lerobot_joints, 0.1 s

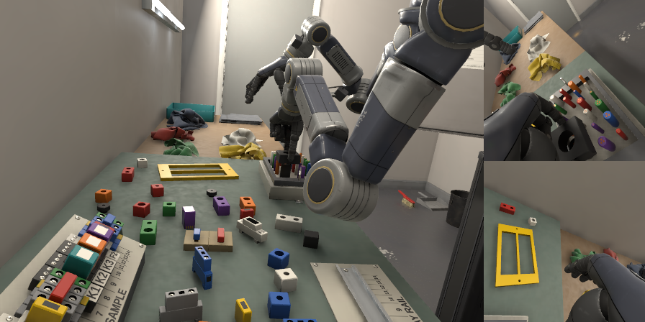R joints 59 59 -65 120 44 -97 38, 459 -229 1074, 0 0 -100, 100 0 0, 96, tips 15 -12 123, 21 106 124, 4 106 125, -13 107 122, -28 104 102. L joints -5 25 -45 106 25 -85 -6, 352 -109 960, 0 0 -100, -41 91 0, 32, tips 15 -14 124, 15 -78 125, 6 -45 63, -10 -43 56, -22 -42 51. Torso joints 649. Base. Camera 183 762 1179, 31 -91 -28, -94 -34 8
{"right_j1.pos": 59.3, "right_j2.pos": 58.7, "right_j3.pos": -65.4, "right_j4.pos": 120.0, "right_j5.pos": 44.1, "right_j6.pos": -96.8, "right_j7.pos": 37.9, "right_grip.pos": 100, "right_thumb_x.pos": 14.9, "right_thumb_y.pos": -12.0, "right_thumb_z.pos": 123.1, "right_index_x.pos": 21.1, "right_index_y.pos": 105.6, "right_index_z.pos": 124.2, "right_middle_x.pos": 3.9, "right_middle_y.pos": 106.3, "right_middle_z.pos": 125.3, "right_ring_x.pos": -12.6, "right_ring_y.pos": 106.7, "right_ring_z.pos": 121.6, "right_little_x.pos": -28.2, "right_little_y.pos": 104.3, "right_little_z.pos": 102.2, "left_j1.pos": -5.2, "left_j2.pos": 25.1, "left_j3.pos": -44.6, "left_j4.pos": 105.5, "left_j5.pos": 25.2, "left_j6.pos": -85.4, "left_j7.pos": -6.3, "left_grip.pos": 34, "left_thumb_x.pos": 15.0, "left_thumb_y.pos": -14.2, "left_thumb_z.pos": 124.4, "left_index_x.pos": 15.3, "left_index_y.pos": -78.3, "left_index_z.pos": 125.5, "left_middle_x.pos": 6.2, "left_middle_y.pos": -44.7, "left_middle_z.pos": 62.7, "left_ring_x.pos": -10.0, "left_ring_y.pos": -43.4, "left_ring_z.pos": 55.5, "left_little_x.pos": -22.0, "left_little_y.pos": -42.0, "left_little_z.pos": 50.8, "t1.pos": 648.8, "forward.pos": 0.0, "left.pos": 0.0, "turn_left.pos": 0.0}

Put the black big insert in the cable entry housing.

{"right_j1.pos": 59.3, "right_j2.pos": 58.7, "right_j3.pos": -65.4, "right_j4.pos": 120.0, "right_j5.pos": 44.1, "right_j6.pos": -96.8, "right_j7.pos": 37.9, "right_grip.pos": 100, "right_thumb_x.pos": 14.9, "right_thumb_y.pos": -12.0, "right_thumb_z.pos": 123.1, "right_index_x.pos": 21.1, "right_index_y.pos": 105.6, "right_index_z.pos": 124.3, "right_middle_x.pos": 3.9, "right_middle_y.pos": 106.3, "right_middle_z.pos": 125.3, "right_ring_x.pos": -12.6, "right_ring_y.pos": 106.7, "right_ring_z.pos": 121.6, "right_little_x.pos": -28.2, "right_little_y.pos": 104.3, "right_little_z.pos": 102.2, "left_j1.pos": -5.1, "left_j2.pos": 24.8, "left_j3.pos": -44.6, "left_j4.pos": 105.4, "left_j5.pos": 25.1, "left_j6.pos": -85.0, "left_j7.pos": -6.6, "left_grip.pos": 18, "left_thumb_x.pos": 16.2, "left_thumb_y.pos": -37.0, "left_thumb_z.pos": 119.6, "left_index_x.pos": 17.4, "left_index_y.pos": -56.2, "left_index_z.pos": 120.8, "left_middle_x.pos": 6.2, "left_middle_y.pos": -44.7, "left_middle_z.pos": 62.7, "left_ring_x.pos": -10.1, "left_ring_y.pos": -43.6, "left_ring_z.pos": 55.3, "left_little_x.pos": -21.7, "left_little_y.pos": -42.0, "left_little_z.pos": 50.8, "t1.pos": 648.8, "forward.pos": -0.2, "left.pos": -0.2, "turn_left.pos": 0.0}
